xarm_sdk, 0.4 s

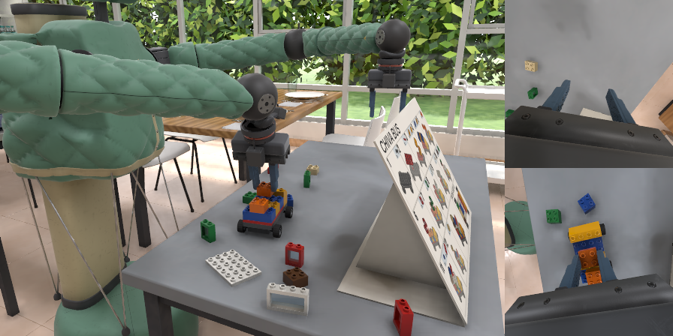R 651 -304 840, 1 29 -96, 100 -3 0, 30. L 897 102 926, 0 0 -100, 100 -4 0, 67. Base. Camera 874 -1083 1154, -29 90 -32, 95 30 -2
right.set_servo_cartesian([650.9, -303.7, 839.7, -179.8, -17.1, 88.0])
right.set_gripper_position(234)
left.set_servo_cartesian([896.7, 102.0, 926.4, 179.8, 0.1, 87.9])
left.set_gripper_position(521)
base.move(0.0, 0.0, 0.0)

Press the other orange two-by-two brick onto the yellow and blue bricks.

right.set_servo_cartesian([650.2, -303.1, 830.8, -179.8, -17.1, 88.0])
right.set_gripper_position(157)
left.set_servo_cartesian([896.6, 102.1, 926.5, 179.8, 0.1, 87.9])
